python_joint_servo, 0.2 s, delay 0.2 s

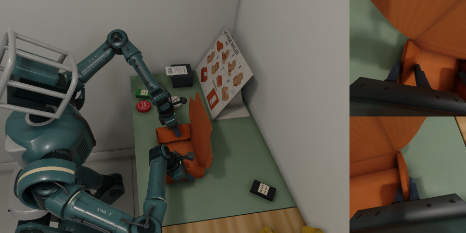R joints 85 39 -95 115 -131 78 -98, 507 -123 23, 56 -1 -83, 0 -100 1, 9. L joints 118 28 -125 106 90 -52 78, 504 96 52, 34 -10 -93, 0 -99 11, 36. Torso joints 255. Base. Camera 312 -721 991, 15 69 -71, 98 -21 1
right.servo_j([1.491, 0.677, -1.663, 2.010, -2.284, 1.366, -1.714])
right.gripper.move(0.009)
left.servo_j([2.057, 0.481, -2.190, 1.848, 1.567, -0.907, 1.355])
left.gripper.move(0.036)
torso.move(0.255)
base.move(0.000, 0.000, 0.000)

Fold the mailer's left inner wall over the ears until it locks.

right.servo_j([1.484, 0.673, -1.675, 2.015, -2.328, 1.369, -1.694])
right.gripper.move(0.006)
left.servo_j([1.999, 0.441, -2.211, 1.885, 1.354, -0.966, 1.511])
